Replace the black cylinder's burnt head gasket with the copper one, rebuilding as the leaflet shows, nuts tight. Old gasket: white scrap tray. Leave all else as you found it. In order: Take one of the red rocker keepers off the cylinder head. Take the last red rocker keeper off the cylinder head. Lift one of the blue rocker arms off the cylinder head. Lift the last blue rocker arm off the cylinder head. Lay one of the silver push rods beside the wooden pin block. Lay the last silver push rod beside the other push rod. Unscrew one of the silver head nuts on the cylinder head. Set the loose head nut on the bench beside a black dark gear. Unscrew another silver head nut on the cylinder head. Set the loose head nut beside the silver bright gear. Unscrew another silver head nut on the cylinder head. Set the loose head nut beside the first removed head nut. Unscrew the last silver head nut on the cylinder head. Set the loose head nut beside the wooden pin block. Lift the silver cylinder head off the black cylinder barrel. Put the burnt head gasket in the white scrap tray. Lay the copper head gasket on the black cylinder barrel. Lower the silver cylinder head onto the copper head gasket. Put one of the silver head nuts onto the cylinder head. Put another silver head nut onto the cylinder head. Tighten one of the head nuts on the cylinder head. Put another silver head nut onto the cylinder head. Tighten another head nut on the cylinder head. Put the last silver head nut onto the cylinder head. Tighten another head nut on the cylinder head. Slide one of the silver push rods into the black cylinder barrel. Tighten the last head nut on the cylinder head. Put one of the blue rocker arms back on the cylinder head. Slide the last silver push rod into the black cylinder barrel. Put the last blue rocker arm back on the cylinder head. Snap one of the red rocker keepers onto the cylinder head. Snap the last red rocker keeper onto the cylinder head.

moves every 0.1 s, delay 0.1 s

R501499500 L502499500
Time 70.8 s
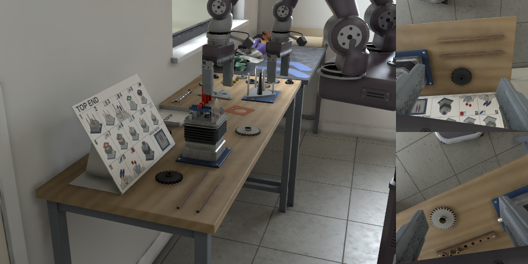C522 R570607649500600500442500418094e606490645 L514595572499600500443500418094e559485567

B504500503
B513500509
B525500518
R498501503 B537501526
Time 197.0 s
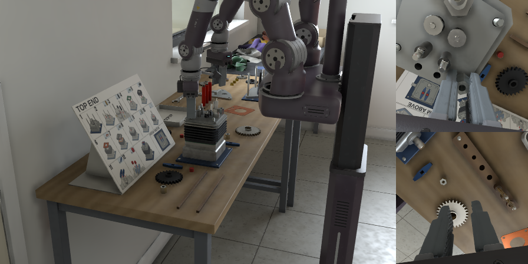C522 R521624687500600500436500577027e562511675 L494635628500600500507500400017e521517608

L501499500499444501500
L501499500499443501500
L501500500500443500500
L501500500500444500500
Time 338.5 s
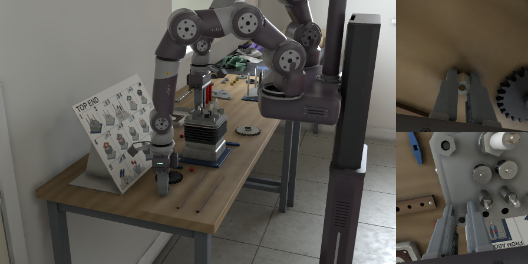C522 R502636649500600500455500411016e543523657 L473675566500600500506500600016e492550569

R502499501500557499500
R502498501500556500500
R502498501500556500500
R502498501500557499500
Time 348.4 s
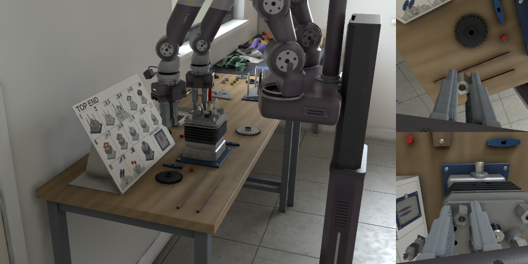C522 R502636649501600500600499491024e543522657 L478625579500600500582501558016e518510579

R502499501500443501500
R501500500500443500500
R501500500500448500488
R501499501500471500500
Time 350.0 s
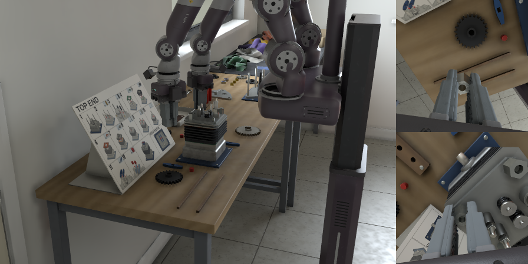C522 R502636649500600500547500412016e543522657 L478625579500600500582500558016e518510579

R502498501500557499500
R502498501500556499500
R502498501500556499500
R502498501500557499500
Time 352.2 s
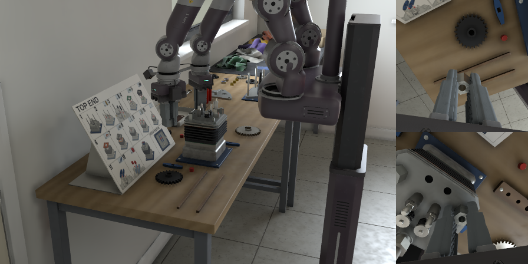C522 R502636649500600500456500590026e543522657 L478625579500600500582500558016e518510579

R501499501500454500500
R501499500500447500500
R501499500500446500500
R501499501499446500500
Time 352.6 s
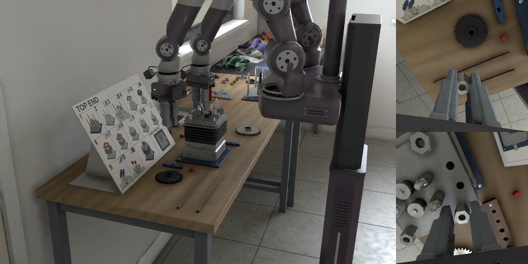C522 R502636649500600500413500550024e543522657 L478625579500600500582501558016e518510579

R501499501499446500500
R501499501500446501500
R501499500500446501500
R502499500500446500500
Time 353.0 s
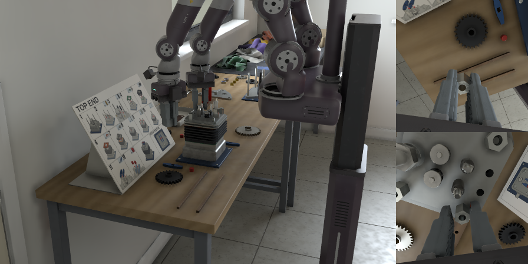C522 R502636649500600500405500470024e543522657 L478625579500600500582501558016e518510579

R502500500500446500500
R501500501499446500500
R501499501500446500500
R501499501500446500500
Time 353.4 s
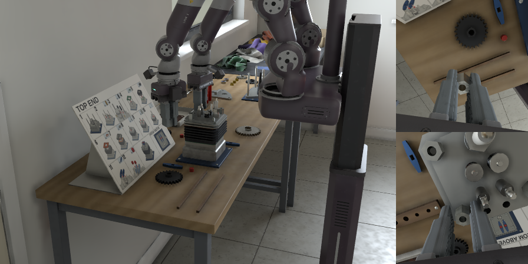C522 R502636649500600500457500410024e543522657 L478625579500600500582501558016e518510579

R501499500500446500500
R501499500500446500500
R502499501500446500500
R502499501500446500500
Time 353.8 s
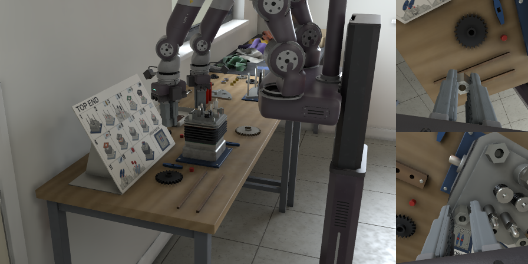C522 R502636649500600500537500407024e542522656 L478625579500600500582501558016e518510579

R501499501499446500500
R501499500499446500500
R501499500500450501476
R501499501500472501500
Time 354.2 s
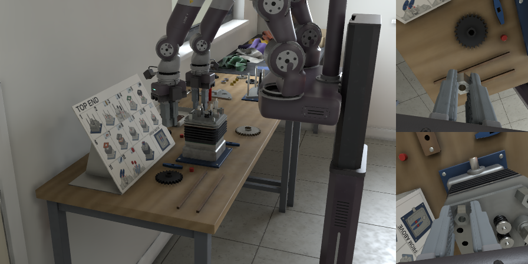C522 R502636649501600500593499464024e542522657 L478625579500600500582501558016e518510579

R502499501500499500500
R502499501500526500500
R502499501500544500500e503503501 Le499500500
R502499501500551500500
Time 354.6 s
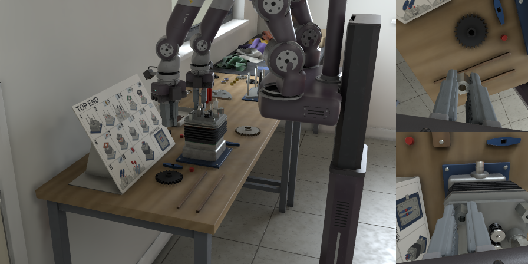C522 R502636649500600500596500471016e543522657 L478625579500600500582500558016e518510579

R502499501500552500500
R502499501500552499500
R502499501500552499500
R501499501500552499500
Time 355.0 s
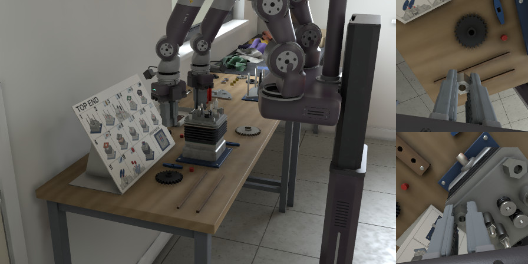C522 R502636649500600500547500412016e543523657 L478625579500600500582500558016e518510579

R501499501500552499500
R501499501500553500500
R501499501500553500500
R501499501500552500500
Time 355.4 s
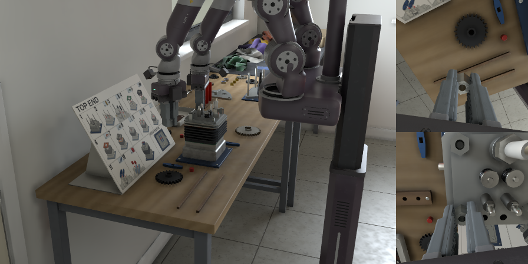C522 R502636649500600500470500405016e543523657 L478625579500600500582501558016e518510579

R501499502500552500500
R502499502500552500500
R502499502500552499500
R502499502500552499500
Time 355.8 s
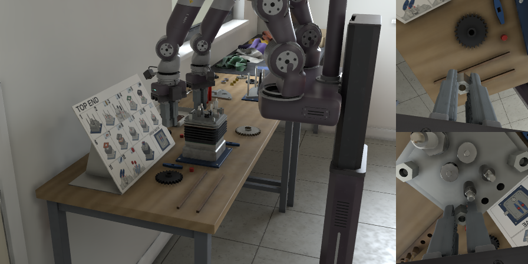C522 R502636649500600500411500454016e543523657 L478625579500600500582500558016e518510579

R502499502500552500500
R502499502501552500500
R502499502501550499500
R502499502500539499500
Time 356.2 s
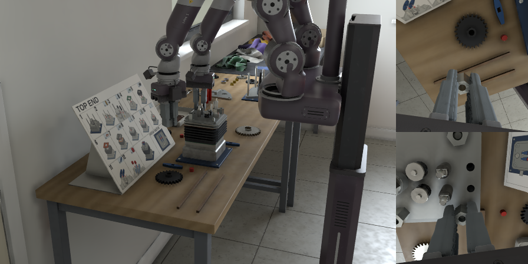C522 R502636649500600500405500531016e543523657 L478625579500600500582500558016e518510579

R502499502500527499500
R502499502500521499500
R502499502500520499500
R502499502500520499500
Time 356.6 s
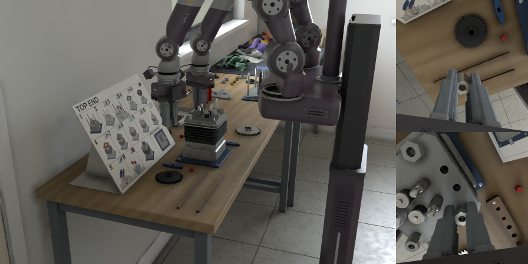C522 R502636649500600500430500571016e543523657 L478625579500600500582500558016e518510579

R502499502501519500500
R502499502501513500500
hold
hold
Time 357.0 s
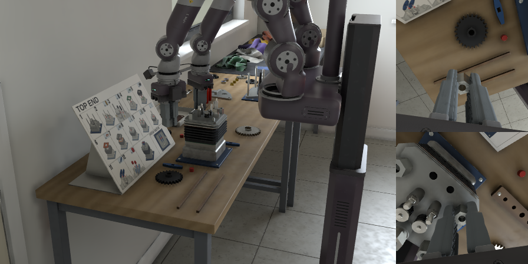C522 R502636649500600500448500586016e543523657 L478625579500600500582500558016e518510579

R502499501500502499510 L509499511
R502497502500501499509 L518499522
R502485502500501500500 L526500531
R503471504 L530501536
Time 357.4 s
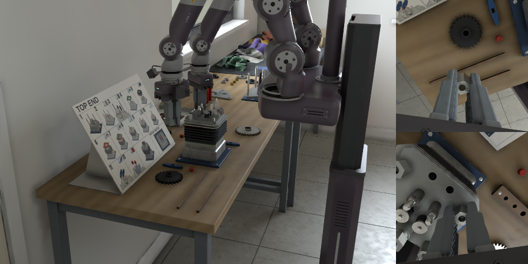C522 R502636649500600500449500586016e543523657 L481625584499600499582501558016e520509582

R504453509 L533500538
R505443518 L536500538
R510463530 L535502538
R508482540500500499492 L531503537501500499500
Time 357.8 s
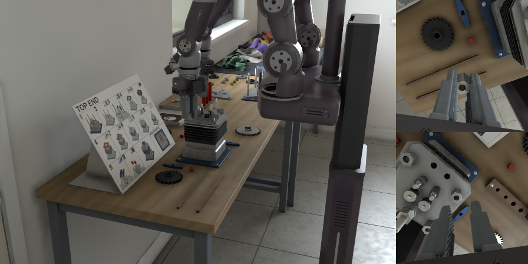C522 R503621653499600500450500587025e552513660 L495626599499600499582501558016e526507590

R508497546 L528504537
R511507548 L527503537
R516511547 L525501531
R520511545 L521500522
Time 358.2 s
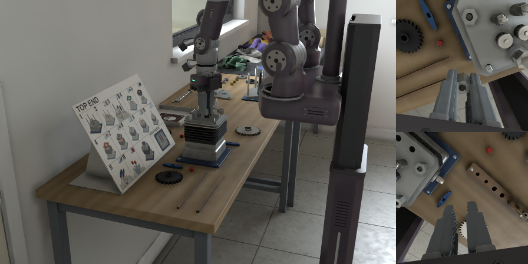C522 R508618672500600499450501587017e556511669 L508628615499600499582501558016e532507599

R521510536 L513499512
R517507526 L505499504
R510504514
hold
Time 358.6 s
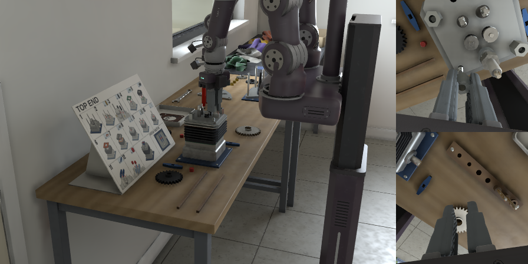C522 R516623687500600499450501587017e558511676 L513628622500600500582500558016e535507602

hold
hold
hold
hold
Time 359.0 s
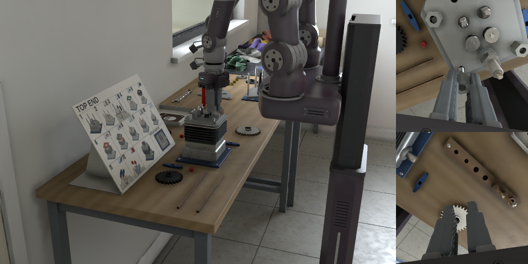C522 R517623688500600500450500587017e558511677 L513628621500600500582500558016e534507602

L501500499
hold
hold
hold
L501507498
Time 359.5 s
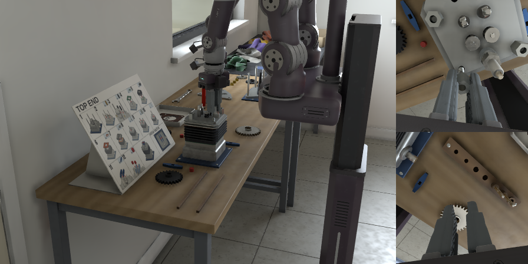C522 R517623688500600500450500587017e558511677 L513628621500600500582500558016e534507603

L501514498
L500514499
L500509499
L501504499
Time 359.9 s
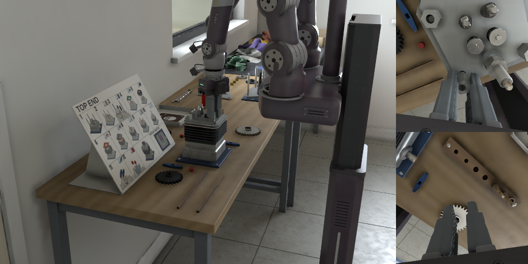C522 R517623689500600500450500587017e558511677 L513633621501600500582500558016e531510605

hold
hold
hold
R501500501500484500500 L501502500
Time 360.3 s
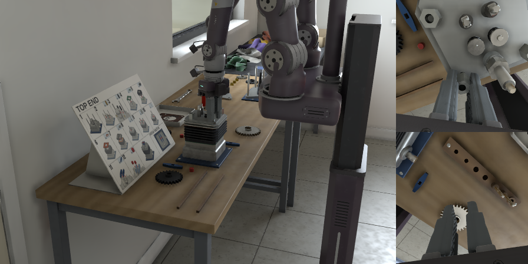C522 R517623688500600500450500587017e558511677 L513634621500600500582500558016e530511606

R501502504500467500500 L501504500500502500500
R501505508500456501500 L501503499500512500500
R501508511500450501500 L500500499500524500500
R501510514500447500500 L500499500500538500500
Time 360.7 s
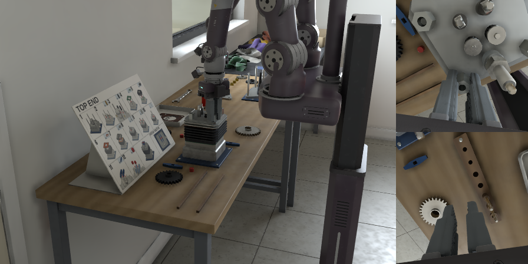C522 R517625691500600500413500550017e557512678 L513635621500600500588500547016e529512606

R501511516500446500500 L500499500501550500500
R500512518500446500500 L501499500501556500500
R501513518500446501500 L501499500501557500500
R501513518500446501500 L501499500501556499500
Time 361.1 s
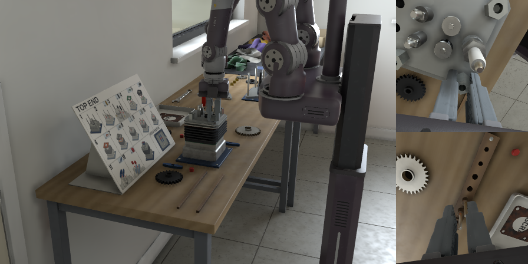C522 R517630699500600499404500471017e554515683 L513635621499600500596500473016e530512607

R502512518501446501500 L501499500501557499500
R501512518501446501500 L502499500500557499500
R501513518501446500500 L502499500500556499500
R501513518501446500500 L502499499500556499500
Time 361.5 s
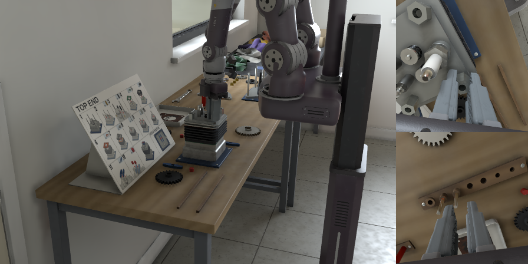C522 R517637707500600500456500410017e551520689 L513636621499600500542500409016e530512607

R502513518500446500500 L502499499500557499500
R502513518500446500500 L502499499500557499500
R502512517501446501500 L502499499500557499500
R502510514501446501500 L502499498499557499500
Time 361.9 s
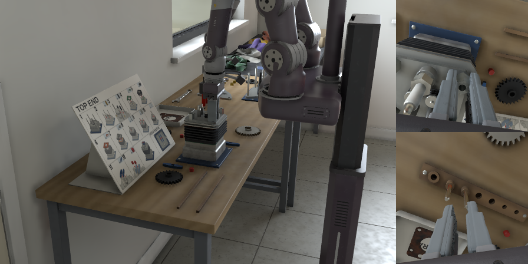C522 R518643715500600499535499406017e548525695 L513636621499600501459500409016e530512606

R501508511500448501500 L502499498499556499500
R501505508500455500500 L502499498499556499500
R501503504501464500500 L502499498499557499500
R501501501501480501500 L501499498499557499500
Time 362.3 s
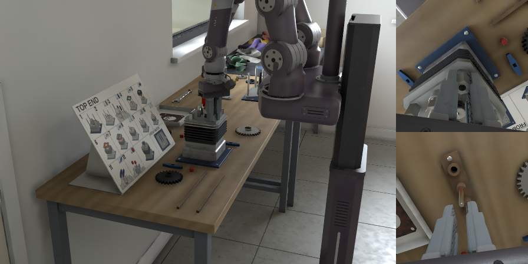C522 R518646720500600499588499453017e547529699 L513636621499600501404499471016e530512607

R501499499 L501499497499557499500
R501498499500499500500 L501499497499557499500
L501499497499556499500
L500499498499556500500
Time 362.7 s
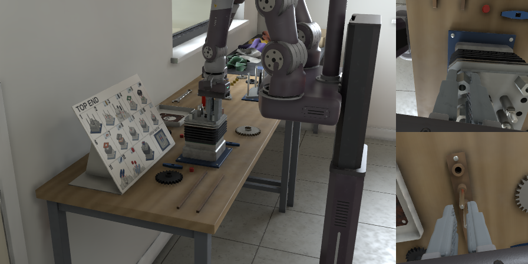C522 R518647720500600500593500464017e547529699 L513636621500600501416499554016e529512607

L500499498499557500500
L500498498500557500500
L500498498500557500500
L500498498500557500500
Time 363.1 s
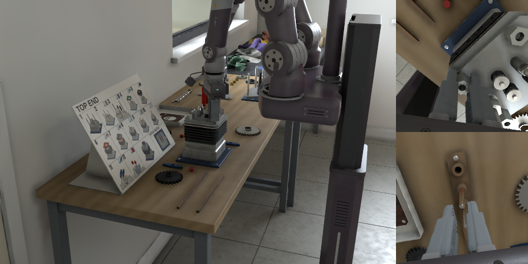C522 R518647720500600500593500464017e547529699 L513636621500600501486499599016e529512607

L500498499500553500500
L500498499500533500500
hold
hold
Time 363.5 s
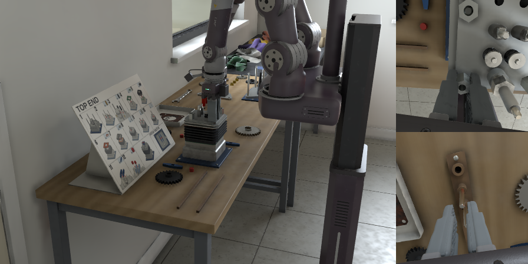C522 R518646720500600500593500464017e547529699 L513636621500600500546500589016e529512607

L500498499500500500500
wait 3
R500499498
R500499497
hold
